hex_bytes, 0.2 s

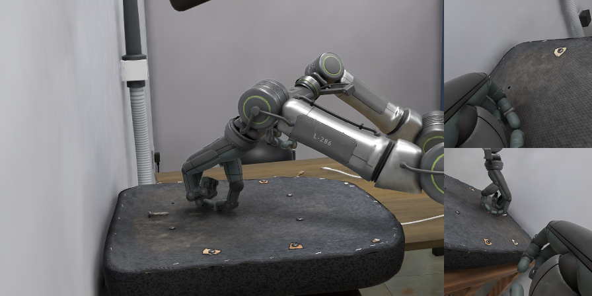R 108 394 1616, -30 91 -28, -66 -41 -62, 8, tips 20 37 128, 21 74 130, 8 52 88, -12 48 78, -26 46 71. L -33 436 1310, -2 100 1, 87 3 -49, 0, tips 20 -45 127, 22 -67 129, 8 -52 81, -12 -49 73, -26 -48 66. Camera 672, -1 23 97, 100 4 0

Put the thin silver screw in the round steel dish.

800800800800800800EEC8008008008008008008008008008008008008008008007F98047FE8287FB800FFF80180C80D8067F18018017FA82980180180E80080C81D
